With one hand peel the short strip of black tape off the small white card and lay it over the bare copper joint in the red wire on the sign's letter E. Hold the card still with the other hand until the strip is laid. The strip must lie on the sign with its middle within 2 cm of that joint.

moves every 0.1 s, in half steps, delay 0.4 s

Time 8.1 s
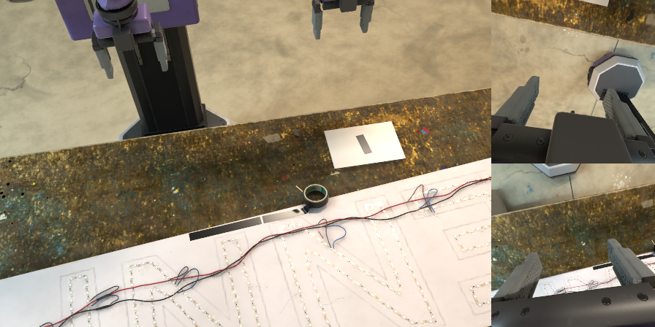C554 R433676436500600500599500513094e358631472 L537697480500600500401500488094e463615510

hold
R503502500501502498500 L501502496
R507506500502504497493 L504506488500498500492
R516512502506510495500 L506514475
R524518501508514493493 L510520460500496500491
R537526500513522490500 L516530442500494500500
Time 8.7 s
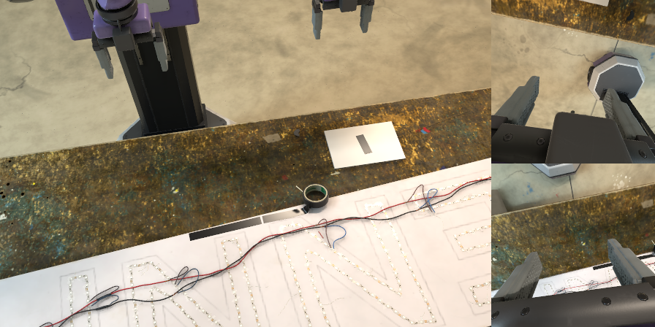C554 R433676436500600500599500513094e358631472 L537697480500600500401500488094e463615510

R547534500516528485491 L519538424500492500489
R557542500519534482500 L523548410500492500500e542534441
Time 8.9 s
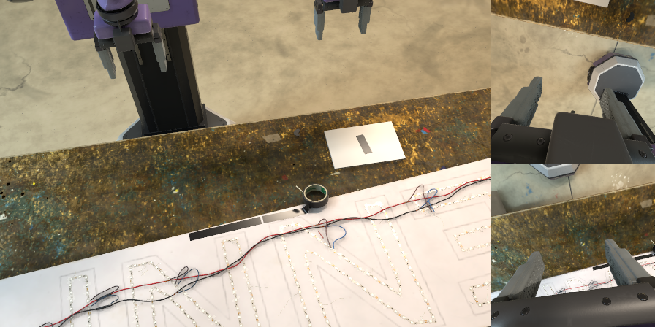C554 R434676436501600501599499512087e358632472 L537697479500600500401500487086e463615509

R564546501520538480491 L527554398500490500490e546544435
R567548500521540478500 L529560392498490499500e552552431
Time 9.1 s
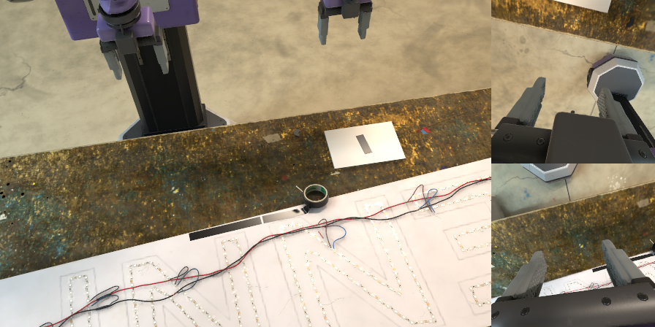C554 R436678436503600503600497507080e359633471 L538699476500600500401500486077e464616508

R569548502522540477491 L530566390498490499490e553558432
R570548500522540477500 L529574392e555564434
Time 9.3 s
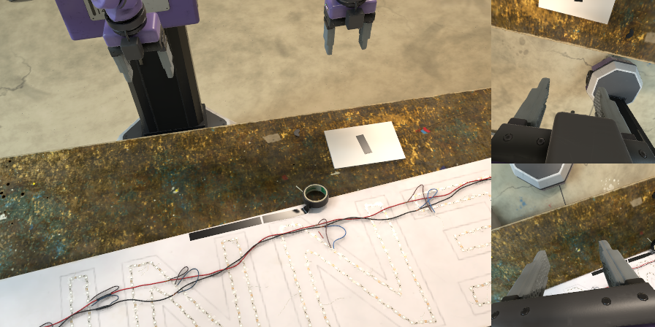C554 R440681436507599507600493499071e360635469 L539702470500600500401500484066e467618504

R570548500522540477491 L527580395498494499493e555572436
R571548498522540477500 L523582402e552574441
